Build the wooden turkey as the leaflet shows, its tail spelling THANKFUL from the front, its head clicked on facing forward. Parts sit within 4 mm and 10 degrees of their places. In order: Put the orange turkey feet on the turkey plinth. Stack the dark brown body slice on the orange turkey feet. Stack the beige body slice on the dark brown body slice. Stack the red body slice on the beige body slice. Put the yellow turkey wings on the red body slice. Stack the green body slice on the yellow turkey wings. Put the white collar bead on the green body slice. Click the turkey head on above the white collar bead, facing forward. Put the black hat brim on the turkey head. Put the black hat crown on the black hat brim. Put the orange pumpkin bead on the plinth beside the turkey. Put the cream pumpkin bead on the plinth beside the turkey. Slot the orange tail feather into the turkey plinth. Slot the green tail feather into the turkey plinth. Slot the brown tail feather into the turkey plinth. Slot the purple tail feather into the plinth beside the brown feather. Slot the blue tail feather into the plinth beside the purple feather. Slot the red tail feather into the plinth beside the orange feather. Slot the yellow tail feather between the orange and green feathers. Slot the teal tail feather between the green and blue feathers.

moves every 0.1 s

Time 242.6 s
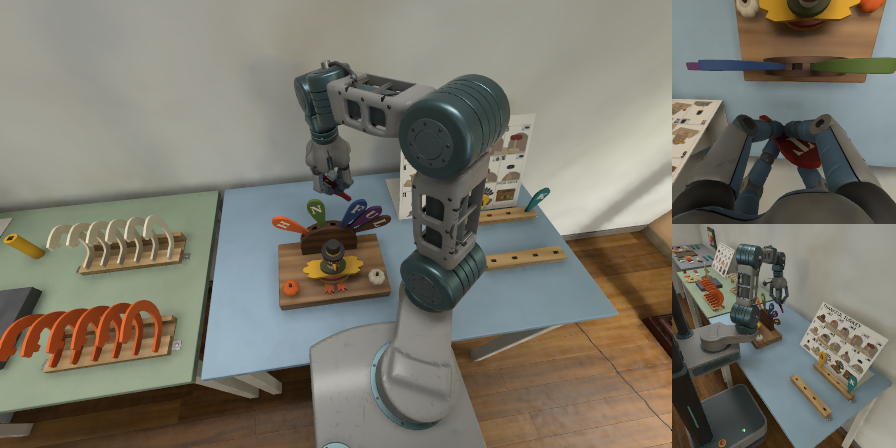C554 R496633377512599502421509561012t500486657i514500656m500517657r484500658e532550322 E493554

R443498488502500491500i488499494m498487493r516499492
R445500485501500491500i488499494m498487493r516499492
R445502483501500490500i488499494m498487493r516499492
R446504479502500490500i488499493m498487493r517499491
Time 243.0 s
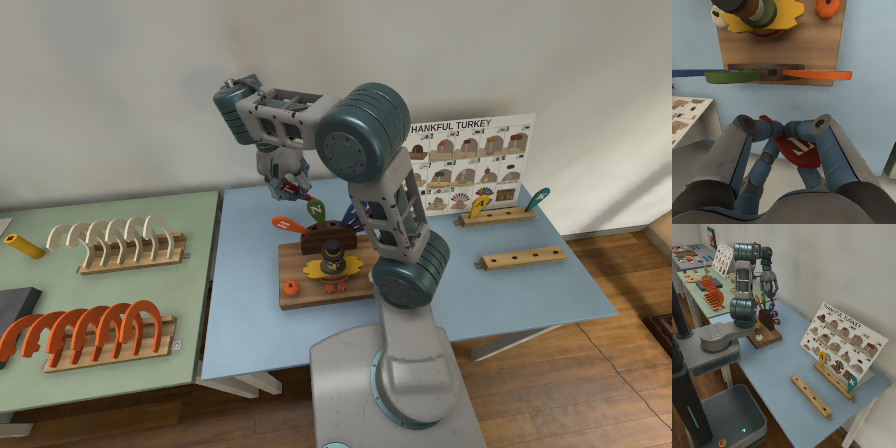C554 R473632371525597503423518562012t500486657i514500657m500517657r484500658e505555324 E493554

R449507474502500490500i488499493m498487493r517499491
R459513469502500490500i488499493m498487493r517499491
R470519466502500489500i488499494m498487493r517499491e445511476
R488523468502500490500i488499494m498487493r517499491e473504481
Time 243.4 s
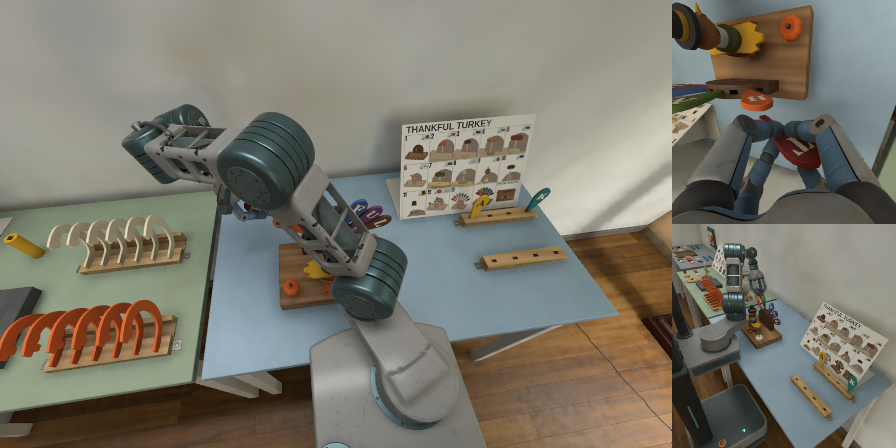C554 R455637359539592505427527562012t500486657i514500656m500517656r484500658e476561317 E493554

R502524472501500492500i488499494m498487493r517499491e499499489
R513519483500500496500i488499494m498487493r517499491
R515512492500500498500i488499494m498487493r517499491
R511506498i488498494m498487493r517498491
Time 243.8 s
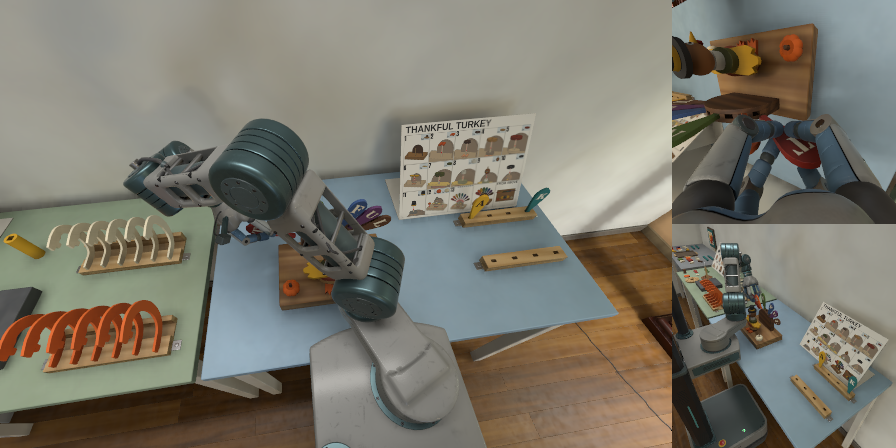C554 R458645350547588506429533562012t500486657i514500656m500517656r484500658e478560314 E493554

R507503501i488498494m498487493r517498491
Ri488498494m498487493r517498491
Ri488498494m498487493r517498491
Ri488498494m498487493r517498491
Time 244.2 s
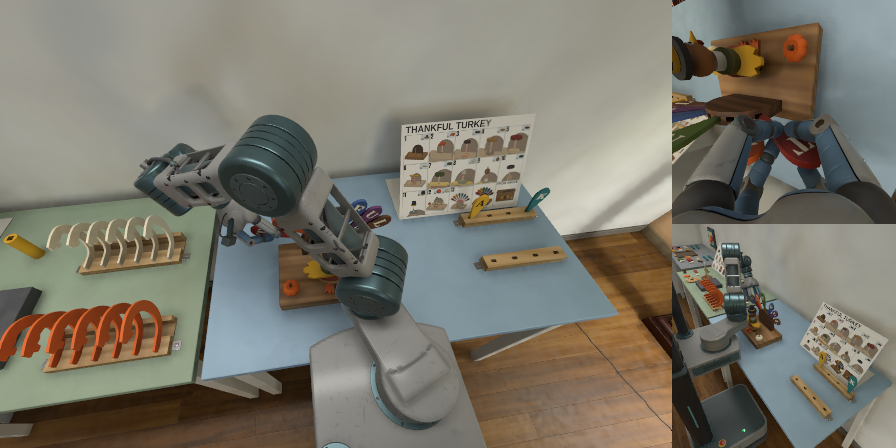C554 R460646351546588506429533562012t500486657i514500657m500517656r484500658e480559315 E493554

Ri488498494m498487493r517498491
Ri488498494m498487493r517498491
Ri488498494m498487493r517498491
Ri488498494m498487493r517498491
Ri489498494m497487493r517498491
Ri489498494m497487493r517498491
Ri489498494m497487493r517498491
Ri489498494m497487493r517498491
R501500500499500500500i489498494m497487493r517498491
R502500500498499500500i489498494m497487493r517498491
R504500500t499509496i489498494m497487493r517498491
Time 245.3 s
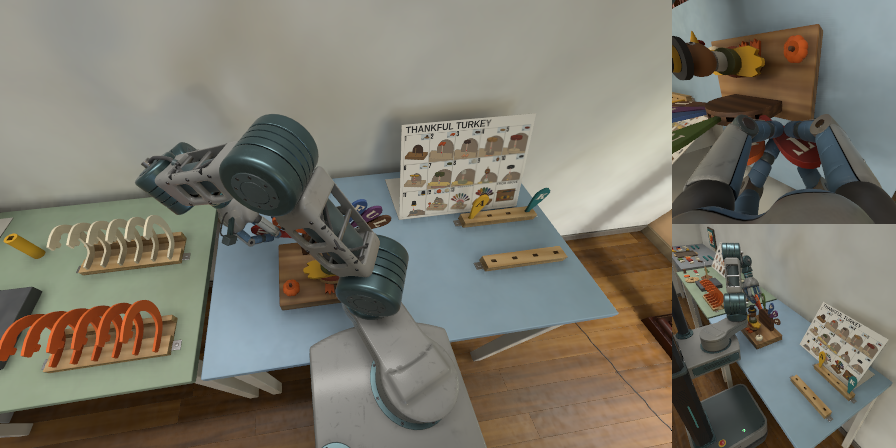C554 R460646351546589505429534562012t500486657i514500657m500517656r484500658e481559315 E493554

R506501500498498499500t499509496i489498494m497487493r517498491
R507502501i489498494m497487493r517498491
R507503502t499509495i489498494m497488493r517498491
R506502501t499509495i489498494m497488493r517498491
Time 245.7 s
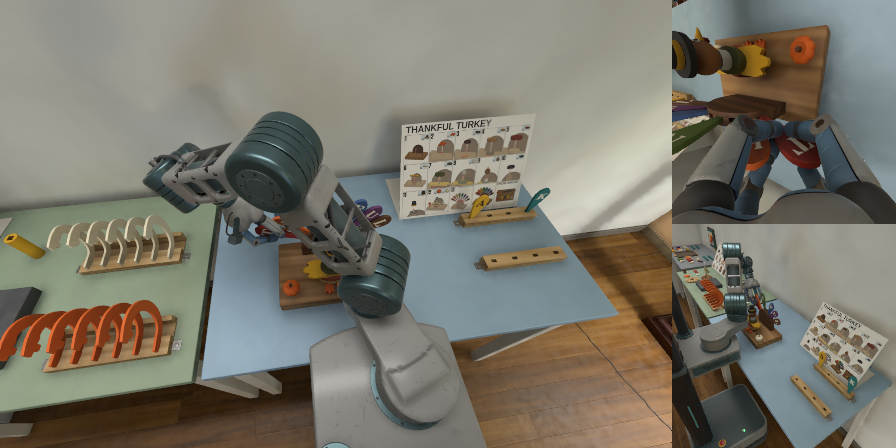C554 R462647351547588504428535560012t500486657i514500657m500517656r484500658e483558316 E493554

R504501500t499509495i489498494m497488493r517498491
R502501500t499509496i489498495m497487494r517498491
Rt499509496i489498495m497488494r517498491
Rt499509496i489498495m497488494r517498491
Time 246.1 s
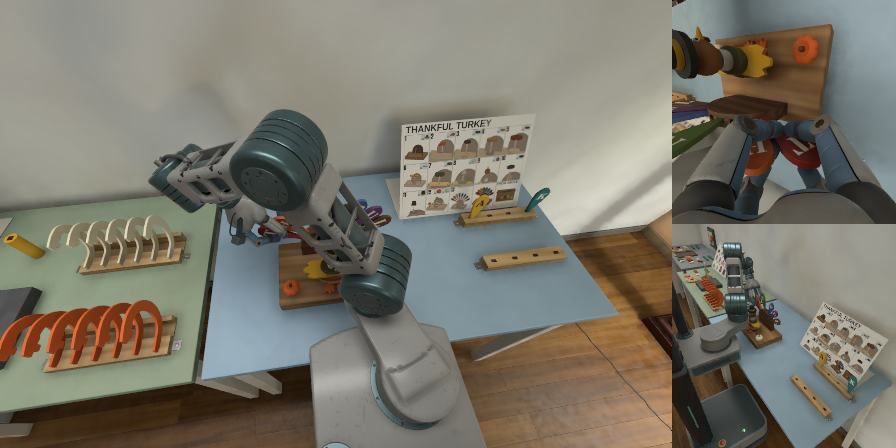C554 R464647351547588504428535560012t500486657i514500657m500517656r484500658e484558316 E493554

Rt499509496i489498495m497487494r517498491
Ri489498494m497487494r517498491
R502501500i489498494m497488494r517498491
R504502500t499509495i489498494m497488493r517498491
R507503501t499509495i489498494m497488493r517498491
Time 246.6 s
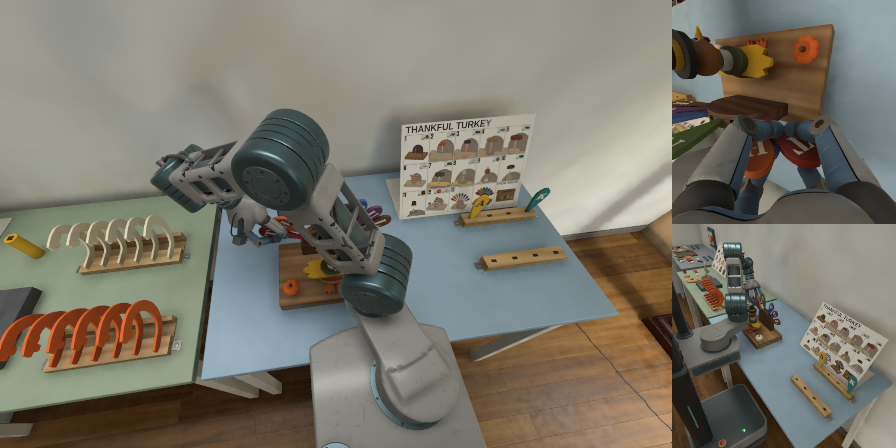C554 R464648351547588504428535560012t500486657i514500657m500517656r484500658e484558316 E493554

R509504501t499509495i489498494m497488493r517498490
R508504501t499509496i489498495m497488494r517498491
R506502501t499507497i492498496m498491496r513498494
R503501501t500502499i497499499m499497499r504499498
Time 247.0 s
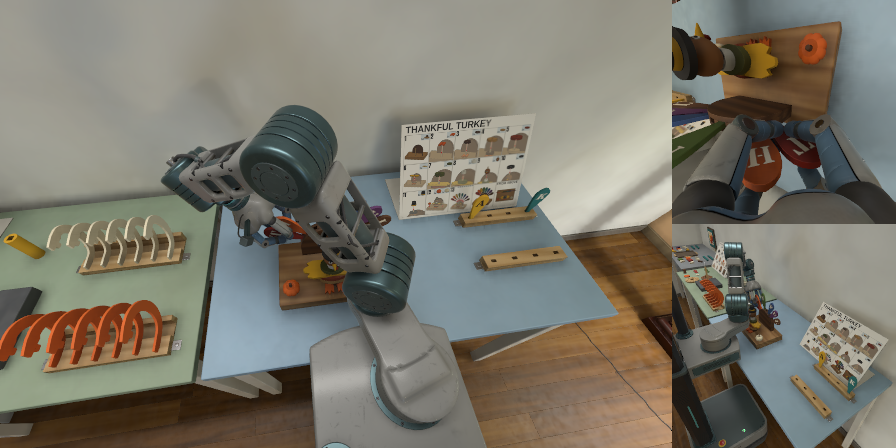C554 R467649351547588504428535560013t500486657i514500657m500517656r484500657e487557317 E493554

Rt500499500i501500500m500501500r499500500
Rt500497500i503500500m500503500r497500500
Rt500495500i505500500m500505500r495500500
Rt500485500i515500500m500515500r486500499
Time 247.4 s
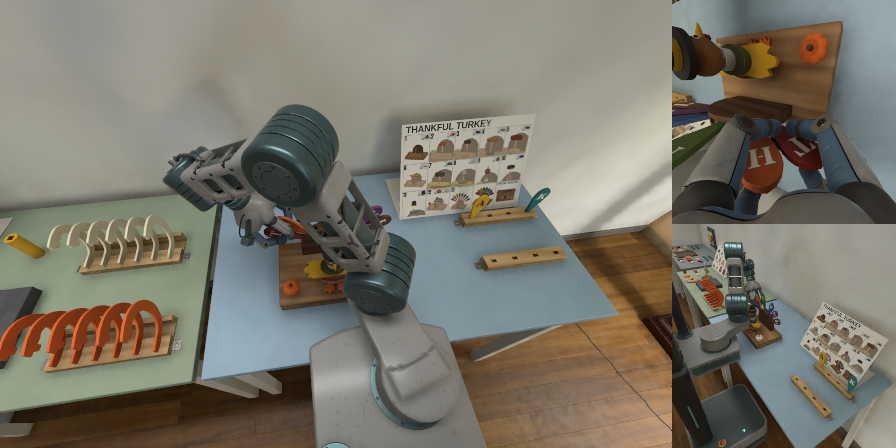C554 R468649351547588504428535560019t500483657i517500657m500520657r481500658e487557317 E493554

Rt500485500i514500500m500515500r486500499
Rt500491500i510500500m500507501r492500500
Rt500498500i503500500m500500501r498500500
Rt500501500
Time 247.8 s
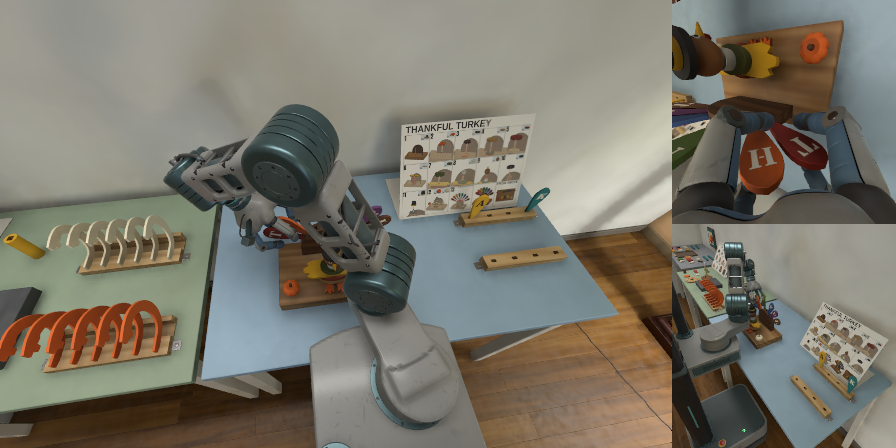C554 R468649351547588504428535560042t500470657i530500657m500531658r470500657e487557317 E493554

Rm500498500r501500500
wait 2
R496497499
R490495498
R481491497501501500500
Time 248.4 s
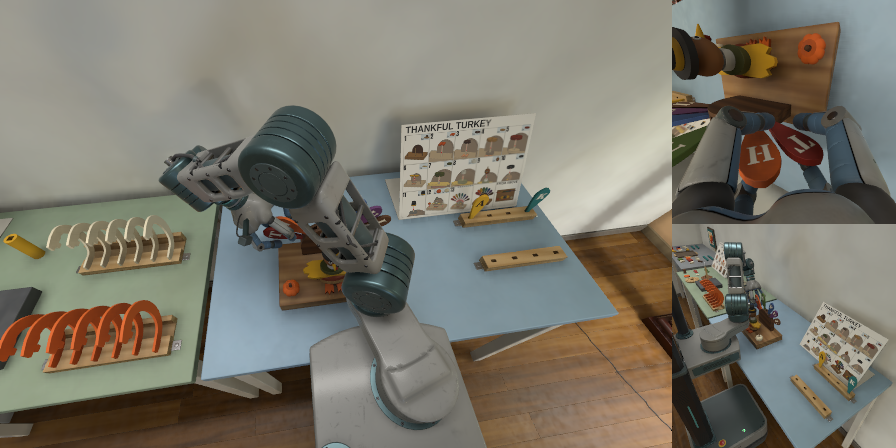C554 R467649351547588504428535560041t500470657i530500657m500530658r470500657e486557317 E493554

R474487497502501500500
R470484496502501501500
R472482495502501501500
R484476496503501503500
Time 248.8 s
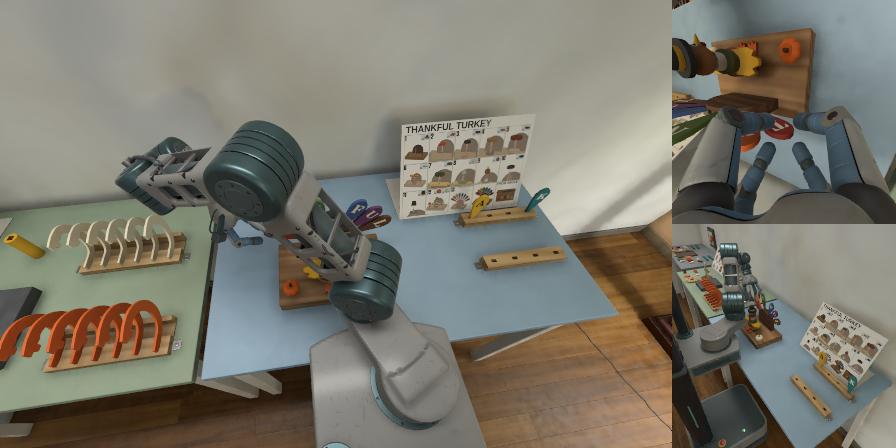C554 R454642350545589505428533562041t500470657i530500657m500530658r470500657e474560313 E493554

R498470498504500506500t500499500i501500500m500501500r499500500
R517462501504500508500e531477487
R531459502504500509500e549474487
R539462502504500510500e560477488
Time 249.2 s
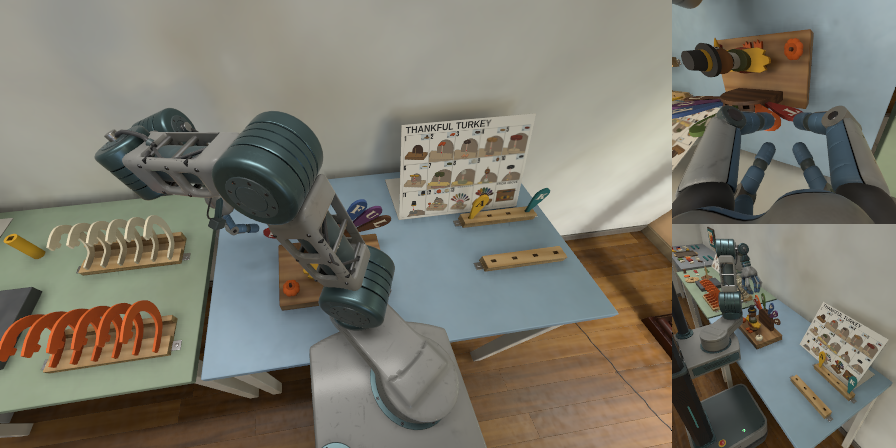C554 R459626350534593511425520563042t500469657i530500657m500531658r470500657e486552307 E493554

R546466503504500509500
R550471504503500508500
R551477504503499507500
R554483505504499506500
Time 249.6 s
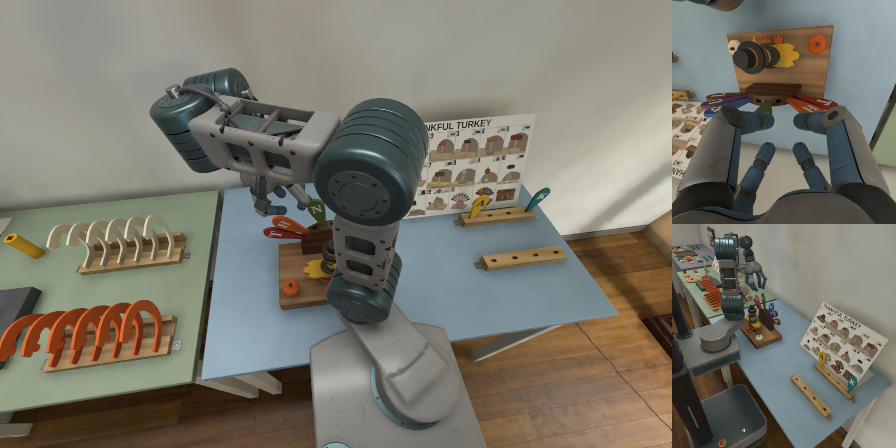C554 R476614351523596516423508564043t500469657i530500657m500531658r469500657e513547302 E493554

R556488506504500505500
R557494507503500504500
R557499509503500503500
R557503510503500503500
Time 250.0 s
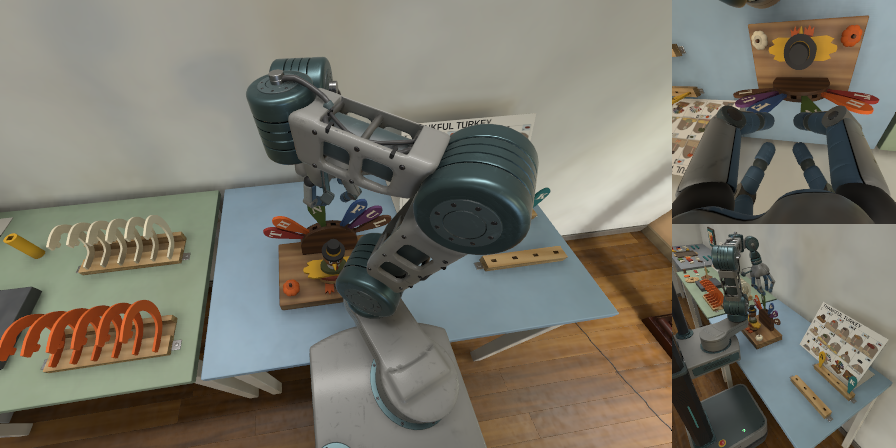C554 R502610354514597522422497563043t500469657i530500657m500531658r469500657e536550294 E493554

R556507510503500502500
R555510510503499501500
R554512512
R553514513
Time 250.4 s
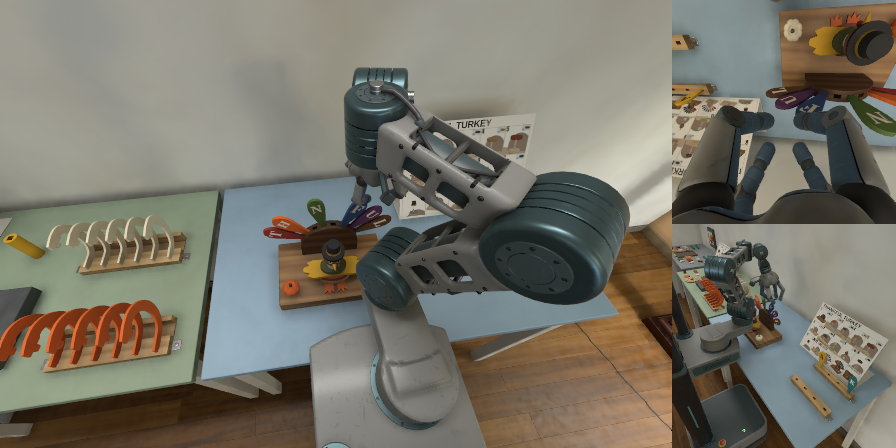C554 R523613358511596526422492562043t500469657i530500657m500531658r469500657e552555285 E493554

R552516514
R551517515500499501500
R551518516499499501500
R551519516498499502500
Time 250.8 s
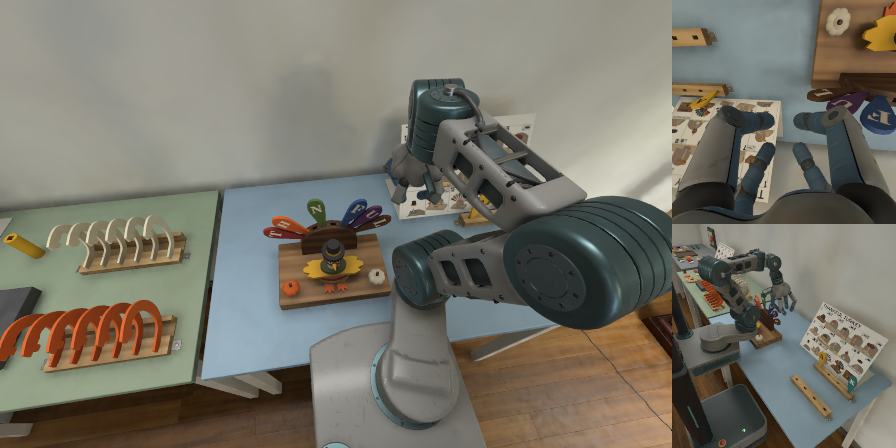C554 R548622365511596525421493561043t500469657i530500657m500531658r469500657e555554280 E493554

R551519517497499502500
R551519518496499503500
R551520519496499503500
R551520519496500503500
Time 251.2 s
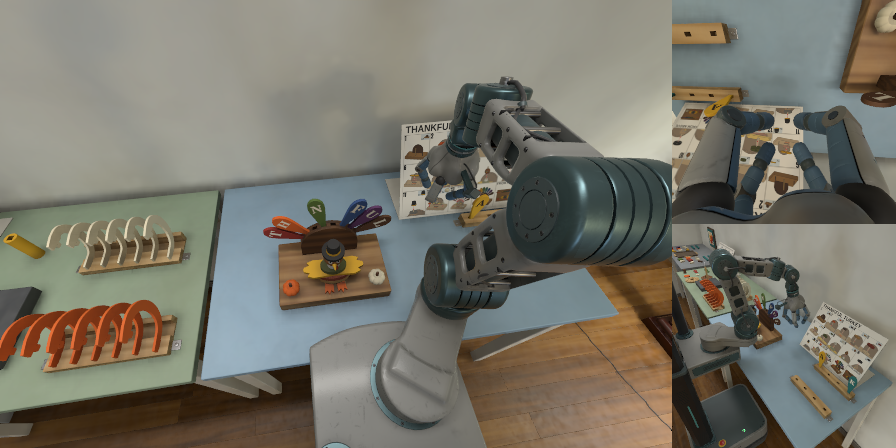C554 R570630371507598518421494560043t500469657i530500657m500531658r469500657e557548290 E493554

R551520519495500504500
R551520519494499505500
R551520519494499506500
R551520519494500506500
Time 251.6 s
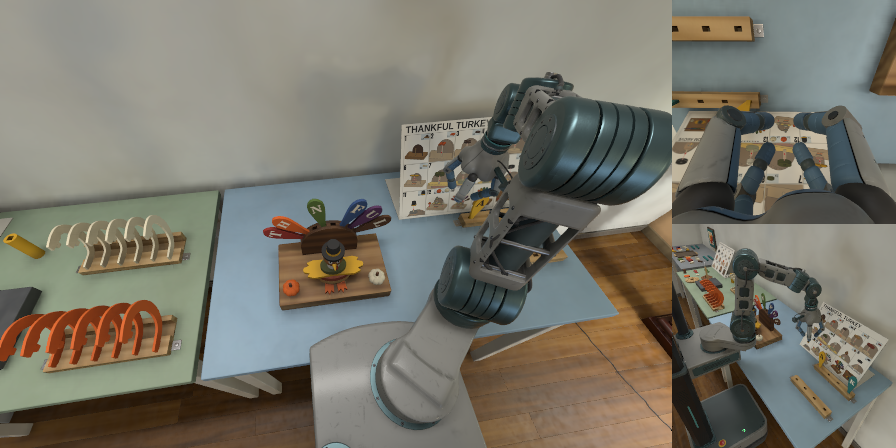C554 R591639379499600509420493560043t500469657i530500657m500531658r469500657e568548310 E493554

R550521518493500507500
R544524516493500509500
R536527513494500511500
R524530508496500513500
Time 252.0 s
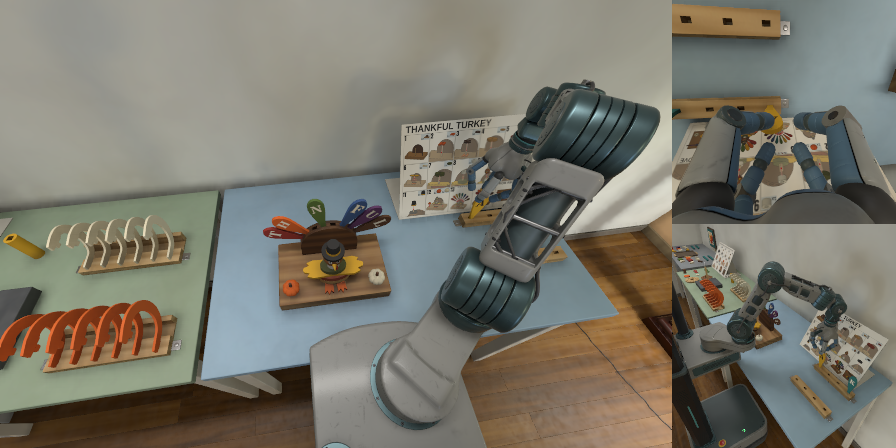C554 R609648385485599498422489561043t500469657i530500657m500531658r469500657e586558328 E493554

R513531504498500513500
R505524501499500510500
R501516501500500507500
R500508500
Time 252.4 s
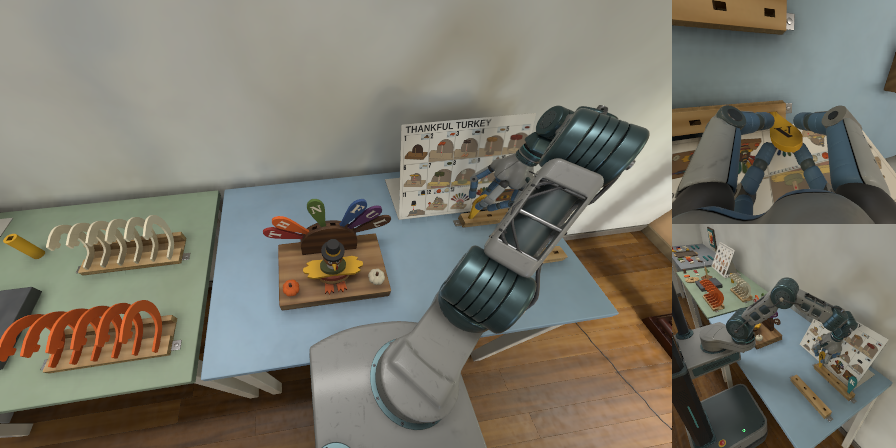C554 R613659385470595496424479561043t500469657i530500657m500531658r469500657e598569334 E493554

hold
hold
hold
hold
R499501500
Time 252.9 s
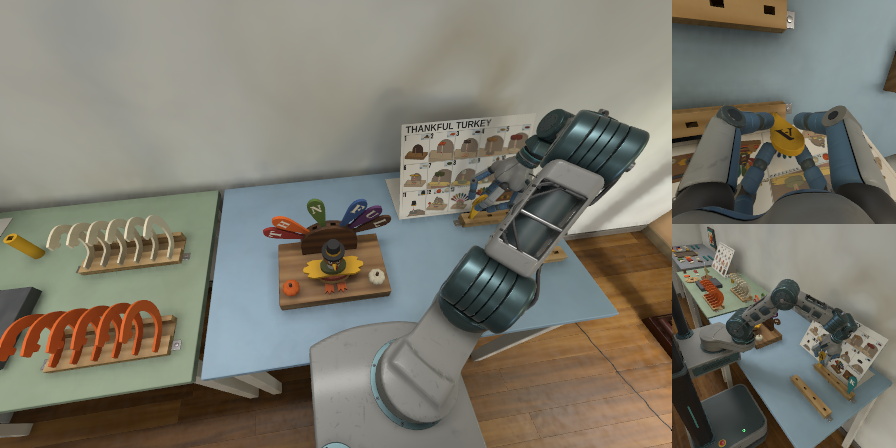C554 R613659385469595496424478561043t500469657i530500657m500531658r469500657e598569334 E493554

R499502500
R499503500500501499500
R499503500
hold
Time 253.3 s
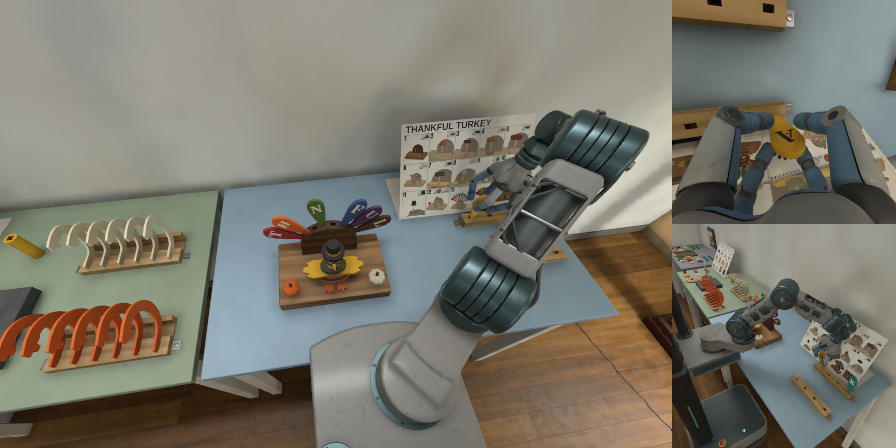C554 R612660385470595496424479562043t500469657i530500657m500531658r469500657e598569334 E493554

hold
hold
Rt500505500i496500500m500495500r505500500
hold
Ri496500500m500495500
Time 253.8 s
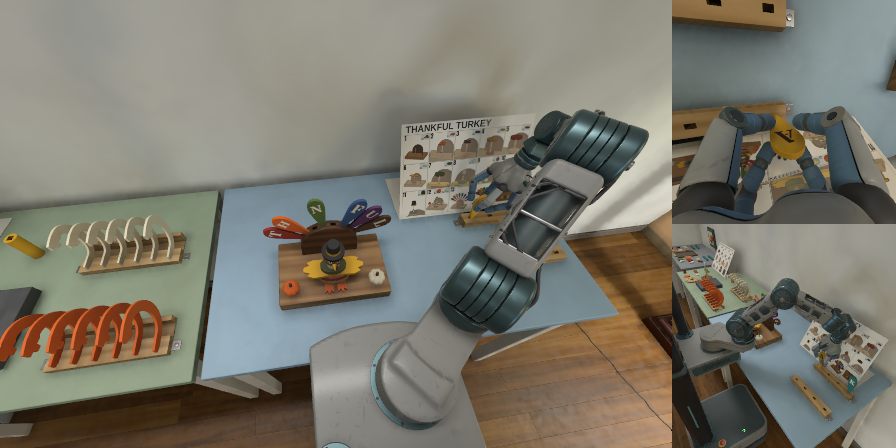C554 R612661385470595496424479562038t500472657i529500657m500529658r471500657e598569334 E493554

Rt500505500i496500500m500495500r505500500
Rt500505500i496500500m500495500r505500500
Rt500505500i496500500m500495500r505500500
Rt500505500i496500500m500495500r505500500
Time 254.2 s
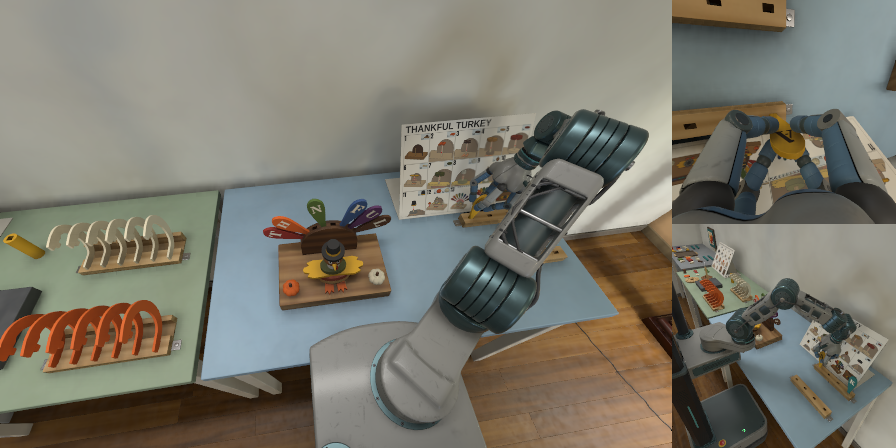C554 R612661385470595496424479562025t500478657i524500657m500522658r478500657e598569334 E493554

Rt500505500i496500500m500495500r505500500
Rt500505500i496500500m500495500r505500500
Rt500505500i496500500m500495500r505500500
Rt500499500i496500500m500495500r500500499
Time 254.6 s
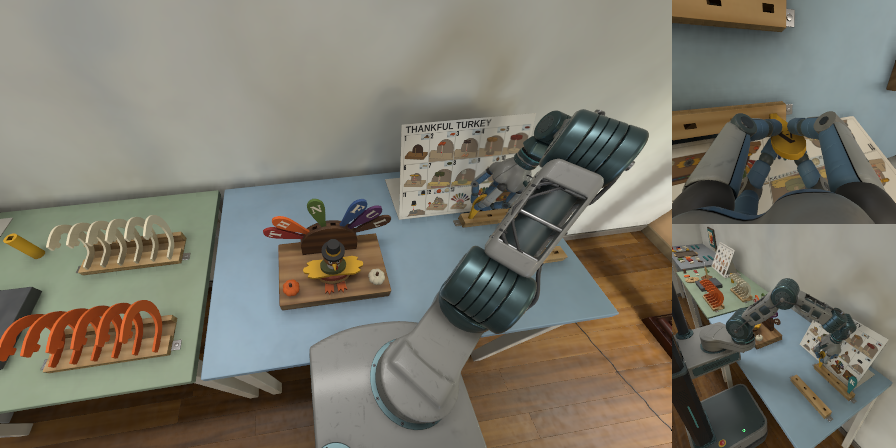C554 R612660385470595496424479562014t500484658i519500657m500517658r482500658e598569334 E493554

Rt500499500i495500500m500499500r499500500
Rt500504498i496500498m500495497r506500497
Rt500509496i492500495m500490494r512500495
Rt500512494i487500492m500484491r517500492
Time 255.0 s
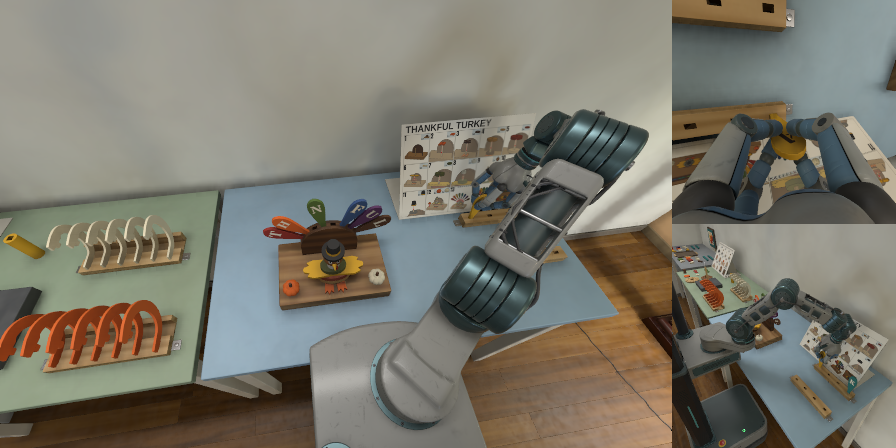C554 R612661385470595496424479562012t500484657i517500657m500515657r484500657e598569334 E493554

Rt500511495i486500493
Ri487500494
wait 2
R499497500
R499493500
R496487499
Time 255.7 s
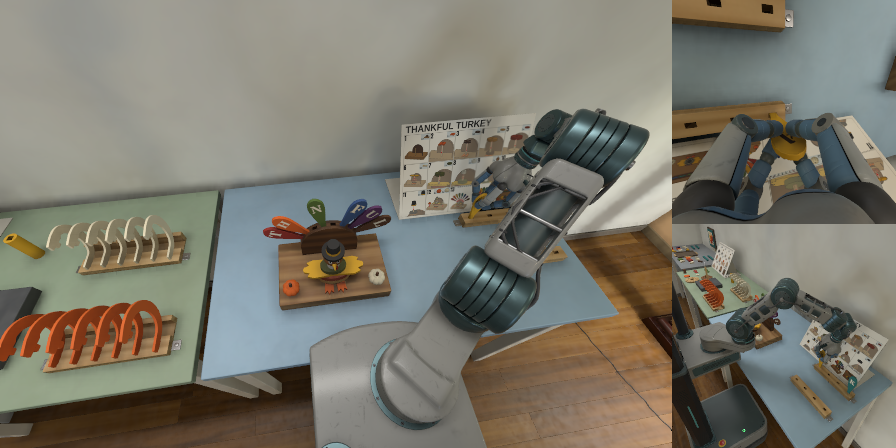C554 R612660385470595496424479562011t500485657i516500657m500515657r484500657e597569334 E493554

R490482498500500499500
R477480497501500498500
R463480495502500497500
R454481494502500495500
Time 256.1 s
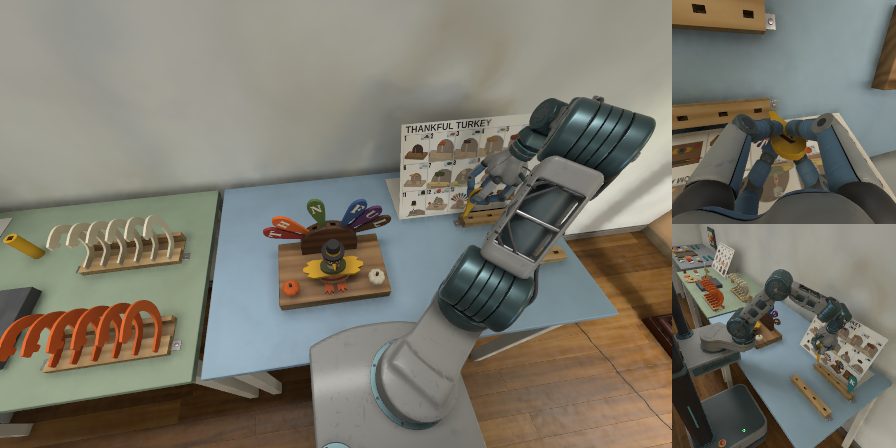C554 R603651384473596498424480562011t500485657i516500657m500515657r484500657e589560329 E493554

R449482493502500495500
R446482493502500495500
R446482493502500495500
R447482493501500496500
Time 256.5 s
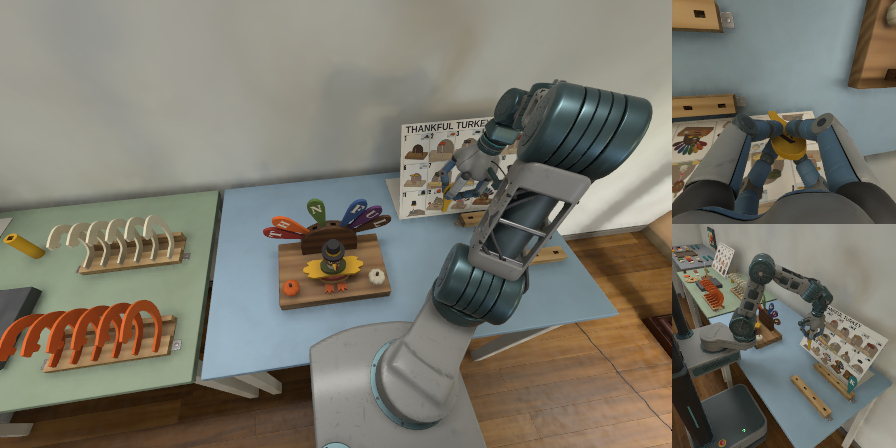C554 R581644382481598502423484561011t500485657i516500657m500515657r484500657e571550319 E493554

R447483493501500496500
R447483493501500496500e474493477
R446482493501500496500
R446482493501500497500
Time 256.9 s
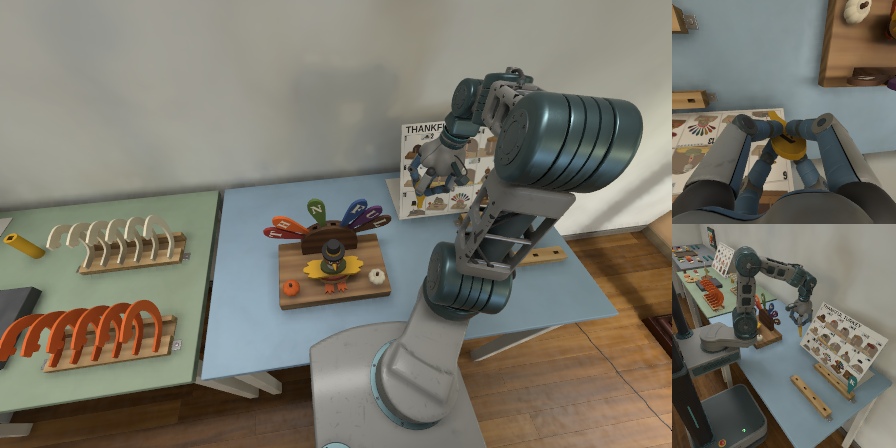C554 R558636379488599504422488561011t500485657i516500657m500515657r484500657e558547309 E493554

R446483493501500497500
R446483492500500497500i488499493m499486493r514499493
R447484492500500497500
R446484492500500496500
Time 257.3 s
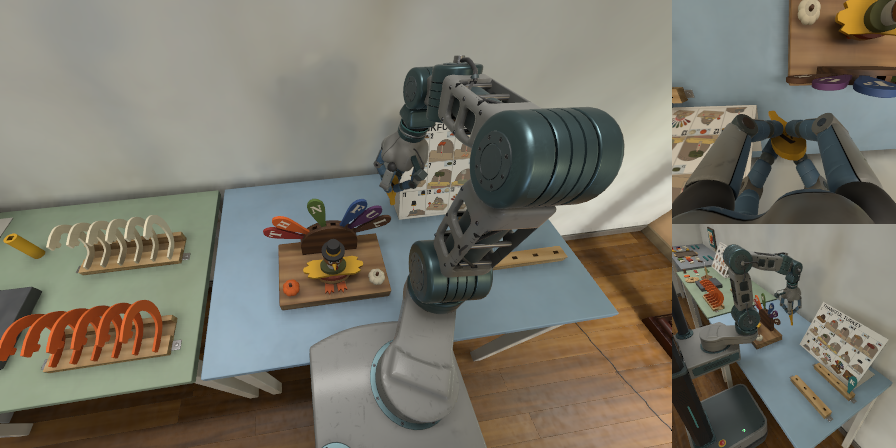C554 R535629376493600506422491561011t500485657i516500656m500515657r484500657e550547303 E493554

R446484492500500496500i488499494m499486493r514499493
R446483491499500496500i488499494m499486493r514499493
R447484491499500496500i488499494m499486493r514499493
R446485491499500496500i488499494m499486493r514499493
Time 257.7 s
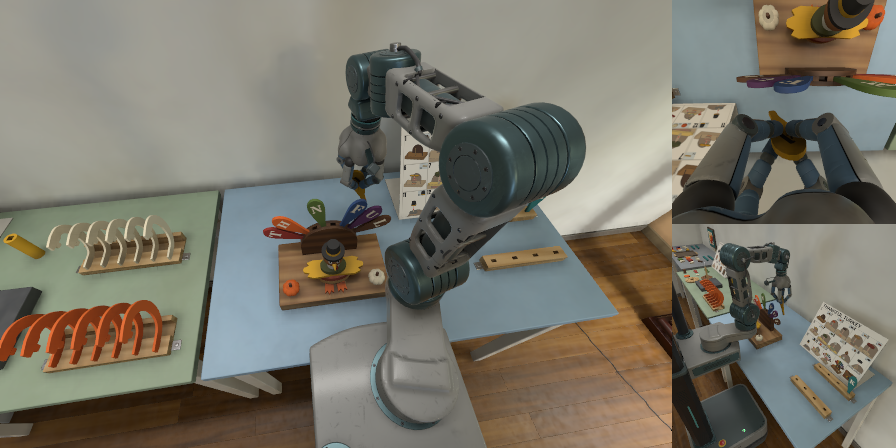C554 R512622373499600505421496562011t500485657i516500656m500515657r484500657e542547304 E493554

R446486490499500496500i488499494m498486493r514499493
R446488487499500495500i488499494m498486493r514499493
R447490484499500495500i488499494m498486493r514499493
R450495479499500495500i488499494m498486493r514499493
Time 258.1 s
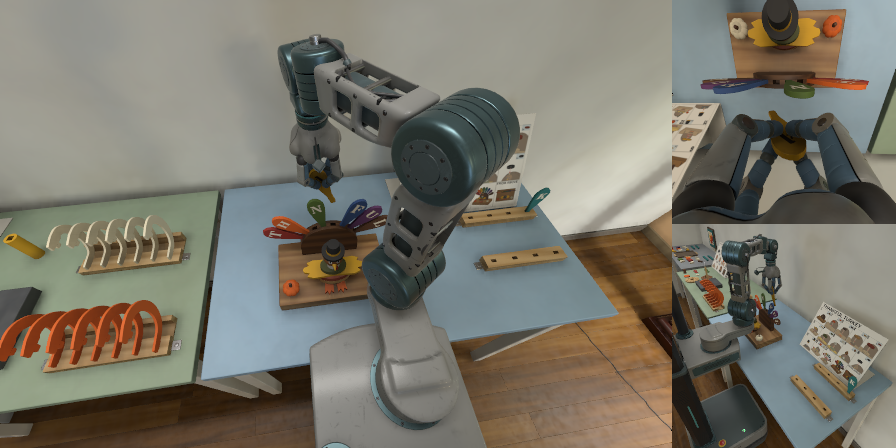C554 R489617367506600504421502562011t500485657i516500656m500515657r484500657e529547309 E493554

R456501474499500494500i488499494m498486493r514499493
R469508470499500494500i488499494m498486493r514499493
R481514470499500495500i488499494m498486493r514499493
R494516479i488499494m498486493r514499493
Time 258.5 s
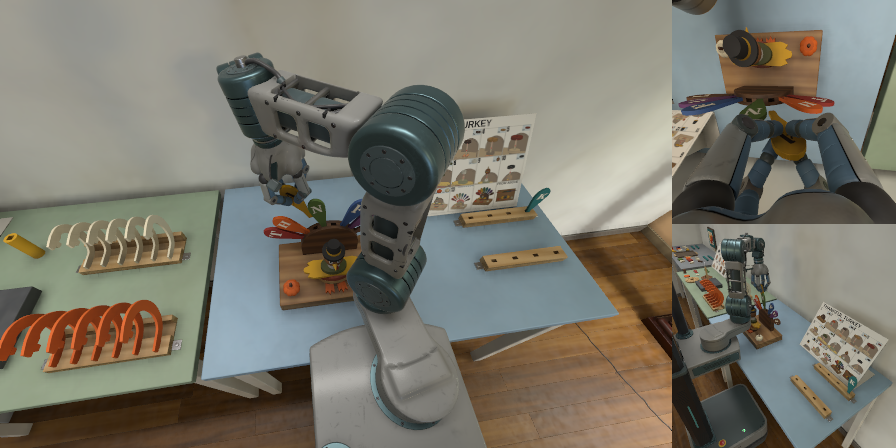C554 R475619356514599502422510562011t500485657i516500656m500515657r484500657e519547309 E493554

R502514489500500499500i488499494m498486493r514499493
R504509496i488499494m498486493r514499493
R503505499i488499494m498486493r514499493
Ri488499494m498486493r514499493
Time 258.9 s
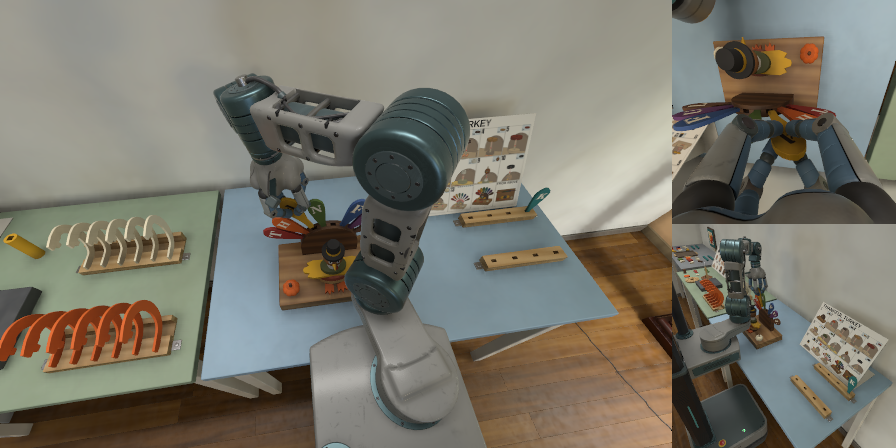C554 R476624353515599502422510562011t500485657i516500656m500515657r484500657e520547307 E493554

Ri488499494m498486492r514499493
Ri488499494m498486492r514499493
Ri488499494m498486493r514499493
Ri488499494m498486493r514499493
Ri488498494m498486493r514498493
